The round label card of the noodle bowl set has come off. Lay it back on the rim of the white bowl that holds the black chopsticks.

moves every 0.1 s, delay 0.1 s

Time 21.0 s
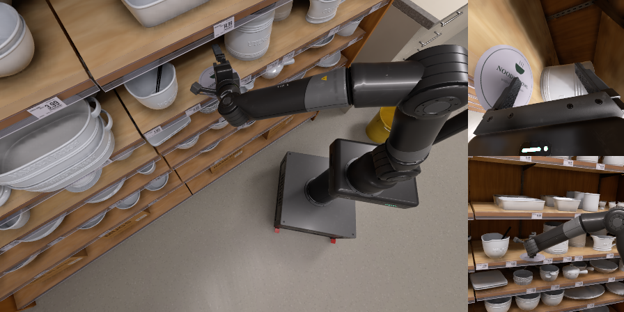C568 R487634385476527593494404526110e590574315

R505497484500500500460
R508496472501500500460
R511497464503500500460
R512501459505500501460
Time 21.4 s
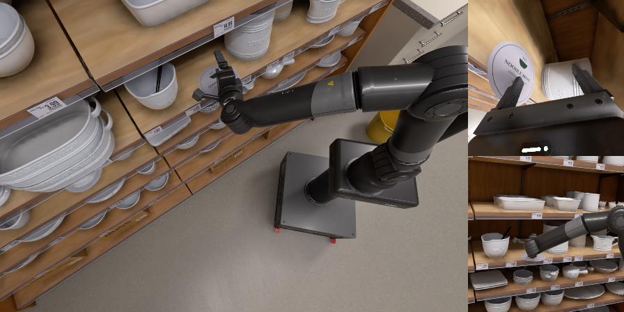C568 R489633377476526593494403525095e592573313

R511507461506501502460
R509519467508501502460e491504492
R507528476509500502460
R503536490509500502460
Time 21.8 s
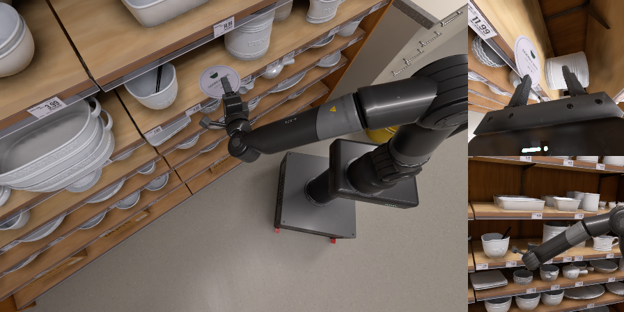C568 R494638362476516596496401516059e593573308

R500537500509500502500
R497528511507501501500
R496515517504500501500
R496506517
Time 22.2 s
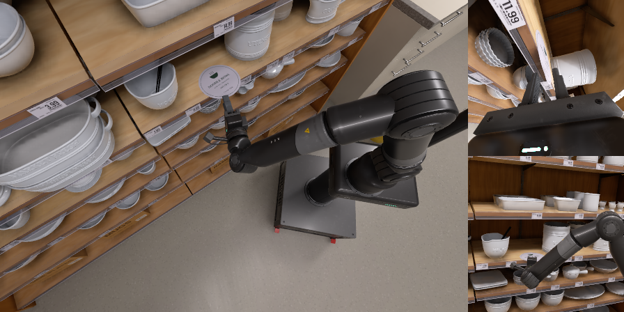C568 R493651363476504597498400504024e582579306

R497502511
R498500505
hold
hold
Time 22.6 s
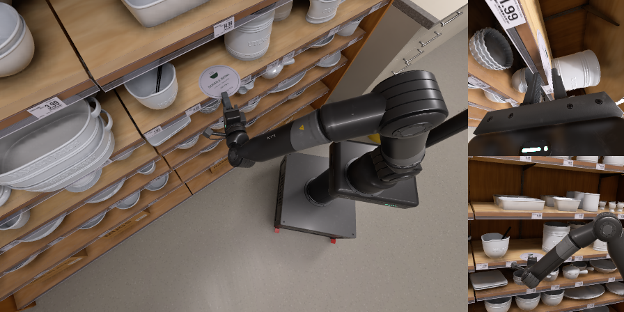C568 R492652367475504597499400504023e580580307

hold
R500500500500500500477
hold
hold
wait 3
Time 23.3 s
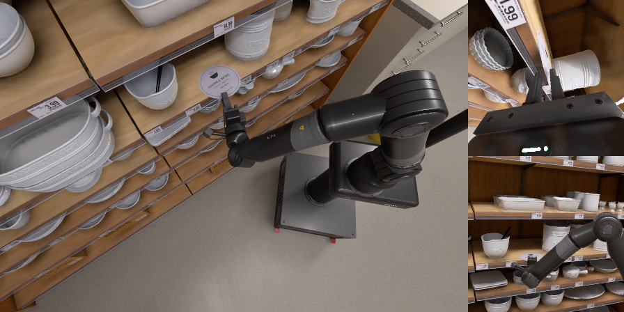C568 R492652367475504597499400504013e580580307

hold
hold
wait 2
R500495500
R500488500501500500500
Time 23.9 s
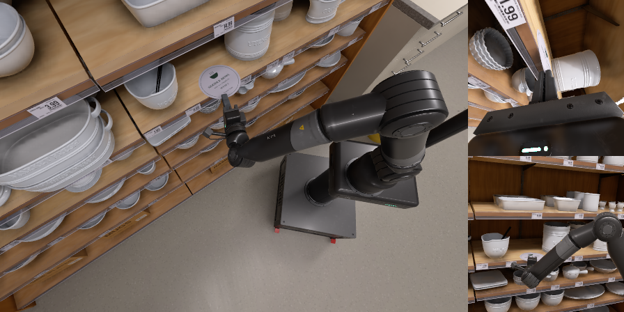C568 R492652367475504597499400504002e580580307

R501474500503500501500
R501457500505500501500
R500445499505500502500e523487503
R499442498506500502500e523487504
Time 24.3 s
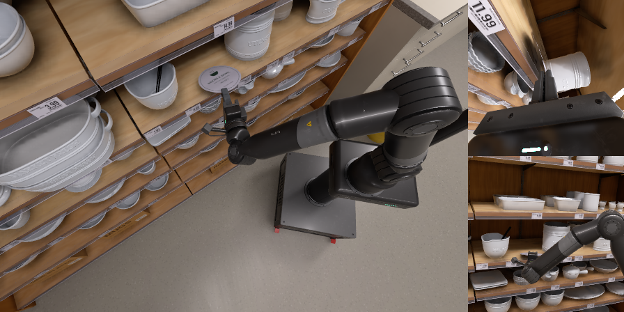C568 R492641367475500597500400500002e585577307

R499443496506500502500
R497444491506499502500
R493450481506497502500
R488462468505495501500
